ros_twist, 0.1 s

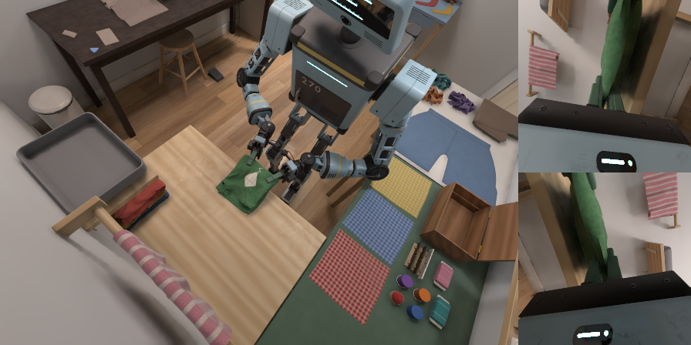R 446 -67 821, 96 28 0, 0 -1 100, 10. L 450 47 817, 94 -33 0, -1 -1 -100, 9. Base. Camera 897 195 1709, -44 -20 -87, -62 77 14

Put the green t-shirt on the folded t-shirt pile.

right_twist: {linear: {x: 0.077, y: 0.000, z: 0.158}, angular: {x: -0.08, y: -0.16, z: 0.00}}
right_gripper: {position: 0.008}
left_twist: {linear: {x: 0.081, y: -0.004, z: 0.163}, angular: {x: 0.01, y: -0.17, z: 0.00}}
left_gripper: {position: 0.007}
cmd_vel: {linear: {x: 0.000, y: 0.000}, angular: {z: 0.00}}
